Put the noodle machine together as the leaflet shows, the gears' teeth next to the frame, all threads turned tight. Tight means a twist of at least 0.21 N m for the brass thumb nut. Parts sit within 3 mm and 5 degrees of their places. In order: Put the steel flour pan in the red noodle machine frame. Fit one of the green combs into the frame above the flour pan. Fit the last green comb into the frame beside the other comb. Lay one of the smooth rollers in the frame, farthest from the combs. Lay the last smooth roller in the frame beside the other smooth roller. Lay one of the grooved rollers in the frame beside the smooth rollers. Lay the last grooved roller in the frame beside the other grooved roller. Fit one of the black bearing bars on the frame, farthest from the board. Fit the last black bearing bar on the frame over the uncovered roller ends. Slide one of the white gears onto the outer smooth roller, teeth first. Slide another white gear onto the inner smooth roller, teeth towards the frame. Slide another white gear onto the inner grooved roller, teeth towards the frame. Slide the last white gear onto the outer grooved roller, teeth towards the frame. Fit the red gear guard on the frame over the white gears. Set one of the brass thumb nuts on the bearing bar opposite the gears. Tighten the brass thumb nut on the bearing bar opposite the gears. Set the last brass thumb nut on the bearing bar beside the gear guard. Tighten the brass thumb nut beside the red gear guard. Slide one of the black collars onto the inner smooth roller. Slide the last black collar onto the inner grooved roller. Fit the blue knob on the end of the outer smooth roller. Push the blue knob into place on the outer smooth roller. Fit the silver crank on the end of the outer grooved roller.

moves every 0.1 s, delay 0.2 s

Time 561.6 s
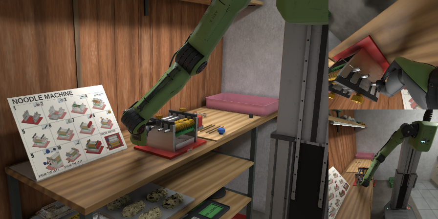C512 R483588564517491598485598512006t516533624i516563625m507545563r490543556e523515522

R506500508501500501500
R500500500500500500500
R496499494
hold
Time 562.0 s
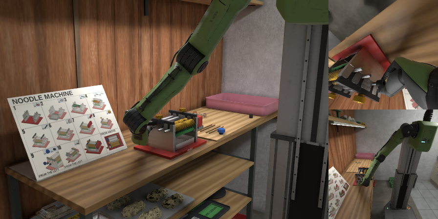C512 R484589566517490598484598513006t516533624i515562625m507545563r490543556e524515524

hold
hold
hold
hold
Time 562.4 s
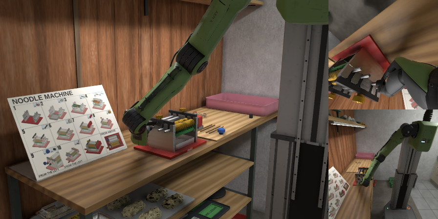C512 R483588565517491598484598512006t516533624i516563625m507545563r490543556e524515523

R502499501
R503499503
R504499505501500500500
R504499506
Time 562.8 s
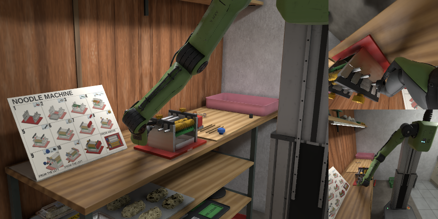C512 R483588565517491598484598512006t516533624i516563625m507545563r490543556e524515523

R504500505501500501500
R504500504
R504500503
R504499504
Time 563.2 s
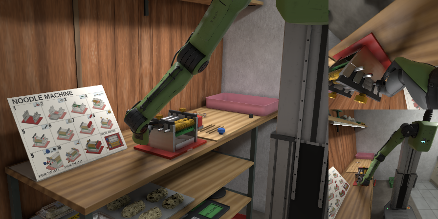C512 R485588567517490598484598513006t516533624i516563625m507545563r490543556e525515524

R504499504
R504499504501500501500
hold
R501500500500500500500
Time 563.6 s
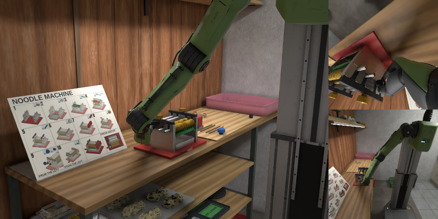C512 R486588569517489598483598514006t516533624i515563625m507545563r490543556e526514526

hold
hold
hold
hold
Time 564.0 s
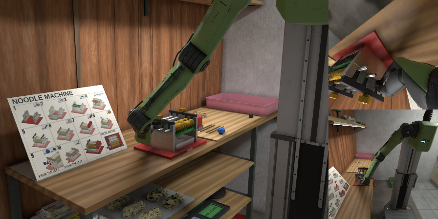C512 R486588569517489598483598514006t516533624i515563625m507545563r490543556e526514526

R501499499
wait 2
Rt501514495i502485495
Rt501506498i501494498
Rt500499500i500501500
R500500499t500498500i500501500
Rt500496500i500502500
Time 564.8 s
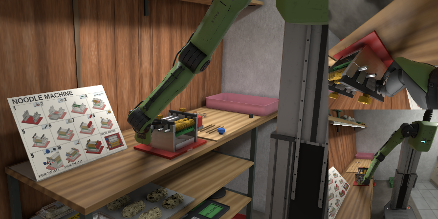C512 R486588569517489598483597514006t515533624i515564625m507545563r490543556e526514526

Rt500496500i500503500
Rt500494500i500504500m500499504r500499504
Rt500496500m499499506r500499505
Ri500499500m499500506r500499505
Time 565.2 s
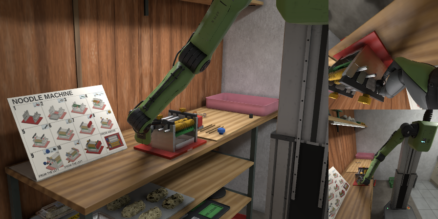C512 R486588569517489598483598514012t515529624i515567625m507545563r490543556e526514526

Ri500499500m500500506r500499505
Rm500499505r500499505
Rr500499504
Rm500500502
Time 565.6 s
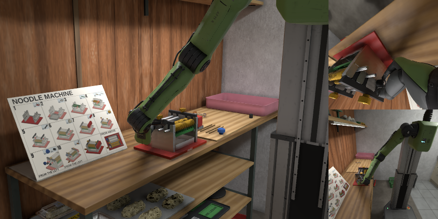C512 R486588569517489598483598514016t515526624i515569625m506544570r490541562e526514526

R500500499
R498500489499501500500
R496500477498501500500
R496489477500500500500
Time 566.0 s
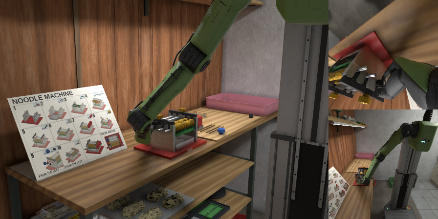C512 R486588569517489598483598514016t515526624i515569625m507543574r490540566e526514526

R498472486505498500500
R500457495509497501500
R500449499511496503500t500498500i500501500
R485446497509496514500
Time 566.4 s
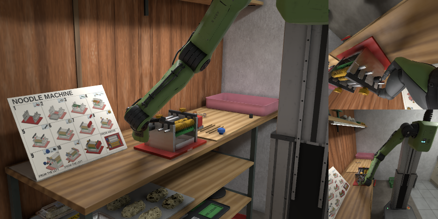C512 R485581561516486598482597516016t515526624i515569625m507544574r490540566e526514527

R465448491504497528500
R450452484498497539500
R444454479494497544500
R447457475490496542500
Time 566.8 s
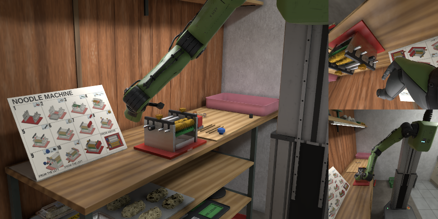C512 R476560558515482597455586523018t515524624i515570625m507544574r490540566e524503538

R455461473489495538500
R464466474488495532500
R470471475489496527500
R478477479491496521500
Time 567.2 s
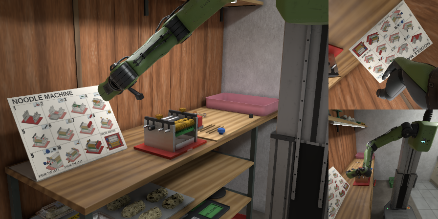C512 R454544547513506599413549509018t515524624i515570625m507544574r490540566e512490542

R484482483493497516500
R491489490496498509500
hold
hold
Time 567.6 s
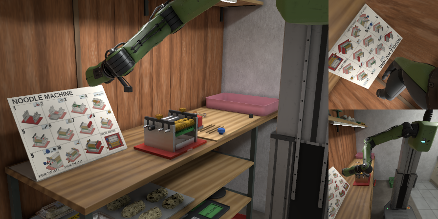C512 R445535539504521598403523499018t515524624i515570625m507544574r490540566e506481542

R500500500500500500500
R500500500
B495500505
B483500514
B469499525
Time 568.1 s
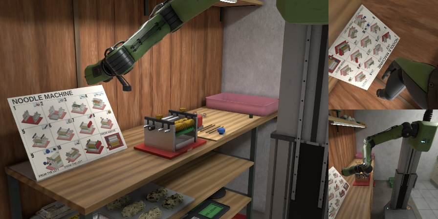C512 R445535538504522597402522499018t515524624i515570625m507544574r490540566e505480542

B456499535
R503498503 B446498542
B439497548
B437497551
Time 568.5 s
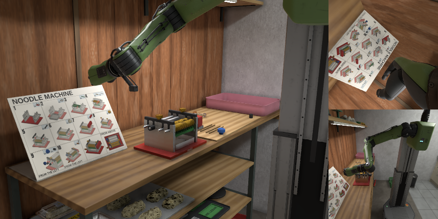C512 R448535537496522598403522491018t515524624i515570625m507544574r490540566e508480544

B438497548
B443498545
B451498539
B461499531
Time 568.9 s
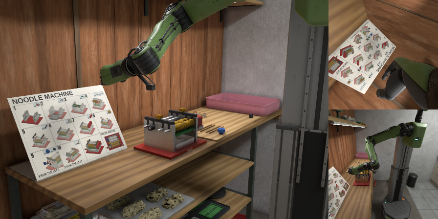C512 R455535535482522596405522477018t515524624i515570625m507544574r490540566e513481551

B475499520
R499501498 B489499508
B496500497
B495500486
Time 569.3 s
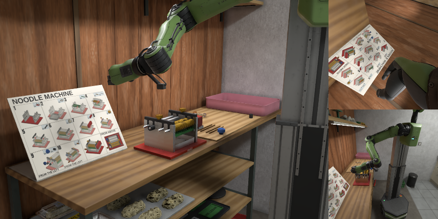C512 R460534536474522594407522469018t515524624i515570625m507544574r490540566e516480556

B489500474
R502500504 B484500463
R502500506 B479500453
B475501444
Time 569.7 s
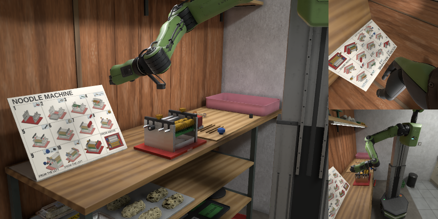C512 R460535542478521595406522473018t515524624i515570625m507544574r490540566e518480562

B471501435
R501499500 B468502428
B466502424
B464502420
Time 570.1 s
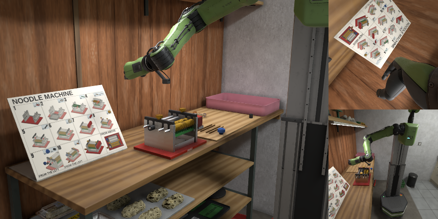C512 R472535584495522597403522490018t515524624i515570625m507544574r490540566e530480588

R502499501 B463503417
B462503415
B463503417
B464503420
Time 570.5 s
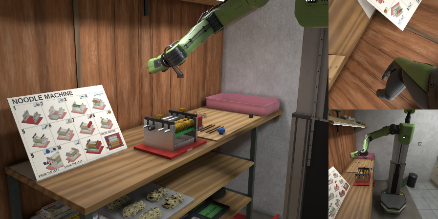C512 R499535633518522596403522513018t515524624i515570625m507544574r490540566e555480623

B466503423
B468503430
B471502438
B475502446
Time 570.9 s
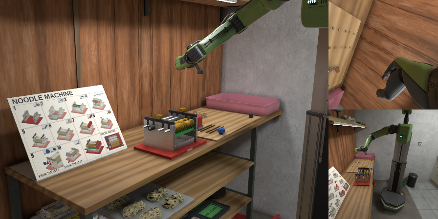C512 R535535674539522589409522535018t515524624i515570625m507544574r490540566e588480652

B479502455
R498499498 B484501464
B488501476
B493501486
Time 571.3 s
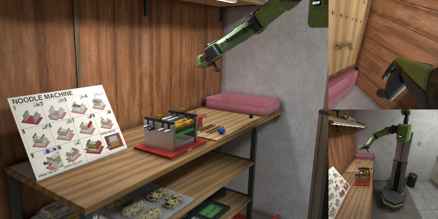C512 R565535696553522582415522548018t515524624i515570625m507544574r490540566e616480667

R498500498
hold
hold
hold
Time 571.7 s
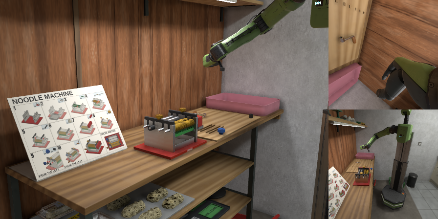C512 R571535700555522580417522551018t515524624i515570625m507544574r490540566e624480671

hold
R511511504499504504500 B500500500
R521523507498509507500
R531534509498513510500
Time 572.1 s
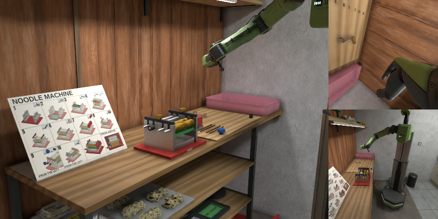C512 R571535700556522580417521552018t515524624i515570625m507544574r490540566e624480670

R539540511498516513500
R551547512499519515500
R559550510500521516500
R560546507502521515500
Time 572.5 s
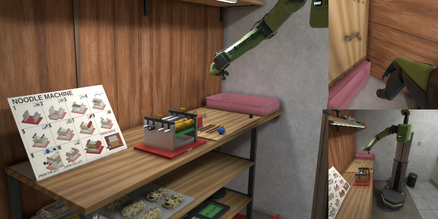C512 R586551704566534567427510567018t515524624i515570625m507544574r490540566e630486669

R556541505503519514500
R548533503503516512500
R543527501503513509500
R534519500503510507500
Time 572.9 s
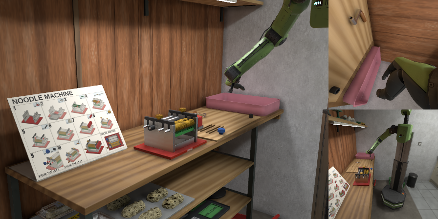C512 R608568706574547549446496584018t515524624i515570625m507544574r490540566e640495664

R525513500502507505500
R514507500501504503500
hold
hold
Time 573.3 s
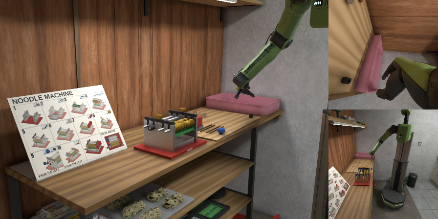C512 R623577706575553540461487591018t515524624i515570625m507544574r490540566e646499662

R499500499
hold
hold
hold
hold
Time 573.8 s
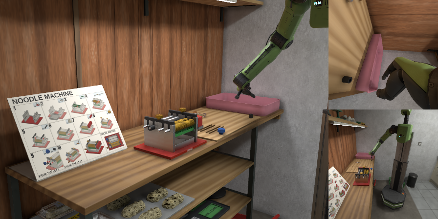C512 R625578706575553539462487592018t515524624i515570625m507544574r490540566e647499661

hold
R500499501
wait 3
R502513501496499502500
R504527503492497505500
R506537504489496507500
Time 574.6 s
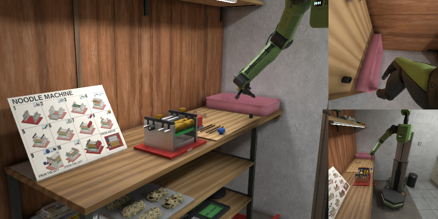C512 R624578707575554539462487591018t515524624i515570625m507544574r490540566e647499661

R506539505488495508500
R505535504490497508500
R502527503493500506500
R500520502496503503500
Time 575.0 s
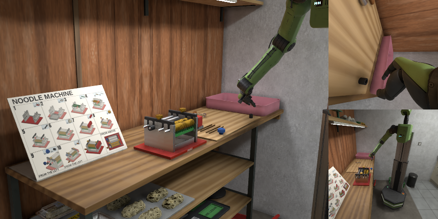C512 R626592708568565534458496591018t515524624i515570625m507544574r490540566e649502658

R499515501499505501500
R500513501500507501500
R500511501500507500500
R500509500500507500500
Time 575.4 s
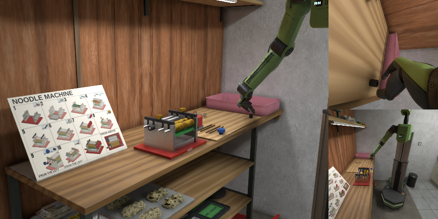C512 R627602709566570527461500592018t515524624i515570625m507544574r490540566e645508654

R499508500500506500500
R499506501500505500500
R500504500500504500500
hold
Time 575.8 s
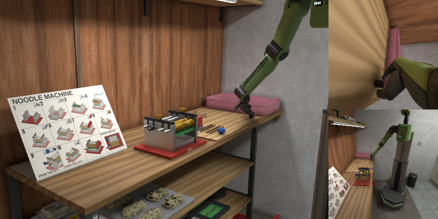C512 R627607709568571520471500596018t515524624i515570625m507544574r490540566e638513649

hold
hold
Rt500504500i500496500
Rt500505500i500495500
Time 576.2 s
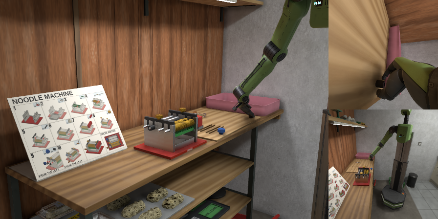C512 R627608709569570518474500597018t515524624i515570625m507544574r490540566e635514647

Ri500495500
Rt500504500i500495500
Rt500504500i500495500
Rt500504500i501494500
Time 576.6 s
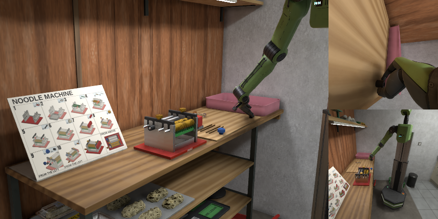C512 R627608709569570518474500597011t515528624i515565626m507544574r490540566e635514647

Rt500502499i501496499
Rt501509497i502490496m500500498r500500498
R500500500t501516495i502485494m500500497r500500497
Rt501517495i502485495m500500497r500500497
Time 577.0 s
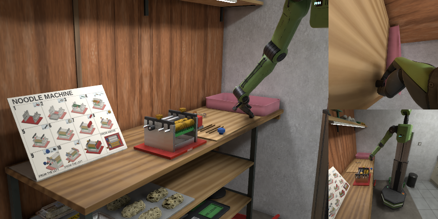C512 R627608709569570518474500597008t515529624i516562626m507544574r490540566e635514647

Rt502517495m500500497r500500497
Rm500500497r500500497
Rt502513496i502487496m500500497r500500497
Rt501508498i501492498m500500497r500501497
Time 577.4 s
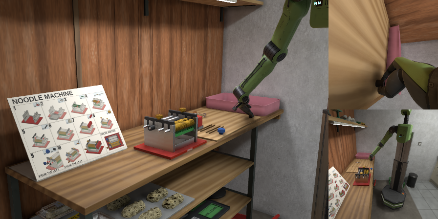C512 R627608709569570518474500597006t515531624i516561625m507544570r490540562e635514647

Rt501506499i501493498m500500497r500501497
R500499500m500500497
R500497500500498500500m500500497r500501498
R500493500500495500500t501507498i501494498m500501498
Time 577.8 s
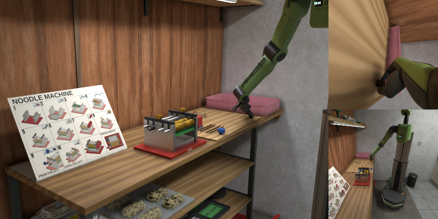C512 R627608709569570518474500597007t515530624i516561625m507544566r490541558e635514647

R501489499500492500500
R501485499500490500500
R501479499500488500500
R501472499500486500500
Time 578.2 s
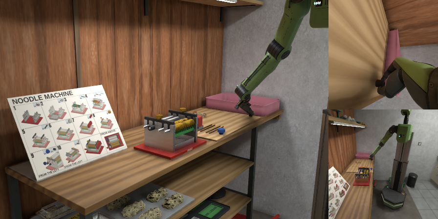C512 R627604709567570524466500594008t515530624i516561625m507545564r490542556e641511650

R501462499500483500500t501508498i501492498r500501500
R499454497500481500500t501509497i501491497m500500499
R486453494501480497500t501511497i501489497
R469456492503480493500t502513496i502487496
